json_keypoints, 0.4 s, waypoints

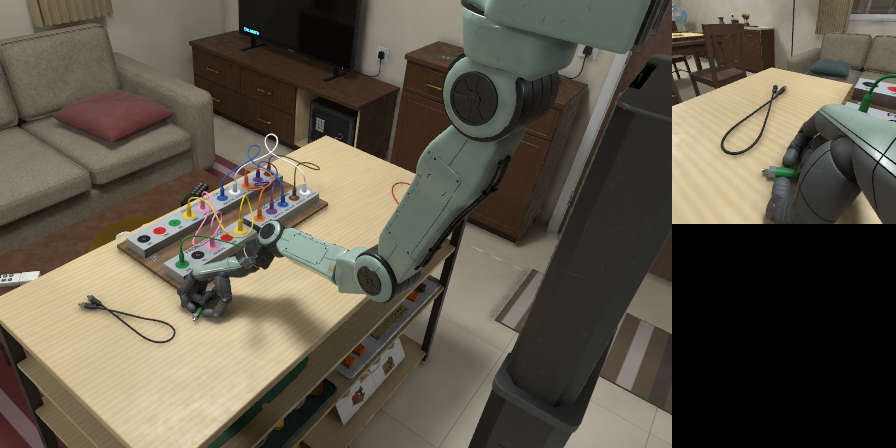R 601 89 -1, -11 55 -83, 97 24 3, 7, tips 23 37 129, 24 75 131, 8 52 89, -13 49 79. Base. Camera -118 680 931, 43 -69 -58, -81 -58 9
{"arm": {"points": [614.3, 23.3, 98.5, 587.9, 85.9, -1.3, 614.2, 92.4, -0.5], "thumb": [22.9, 37.4, 128.7], "index": [23.8, 74.9, 131.2], "middle": [8.0, 52.3, 89.5], "ring": [-13.3, 48.5, 79.2]}, "base": [0.0, 0.0, 0.000]}

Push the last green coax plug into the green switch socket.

{"arm": {"points": [613.9, 24.2, 92.3, 590.5, 87.4, -7.5, 610.8, 92.4, -7.0], "thumb": [22.3, 41.6, 128.8], "index": [23.8, 69.9, 131.0], "middle": [8.0, 52.4, 89.7], "ring": [-13.3, 48.6, 79.4]}, "base": [-0.1, 0.0, 0.000]}
